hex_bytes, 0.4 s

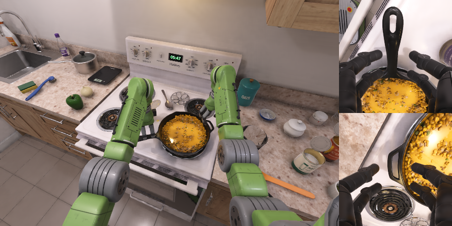R 208 599 536, 0 100 0, -97 0 -24, 50, tips 18 -33 147, 18 33 146, -18 33 147, -18 -33 146. L -104 604 462, 0 100 1, -26 -1 97, 42, tips 18 29 146, 18 -29 146, -18 -29 146, -18 29 146. Base. Head -6 46. Camera 1602, 0 72 69, 100 0 0

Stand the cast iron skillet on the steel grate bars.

8008008008008008009A38008008008008008008008008008008008007F07E58138067FD831ABD800800800800800800800800800800800800800800800800800
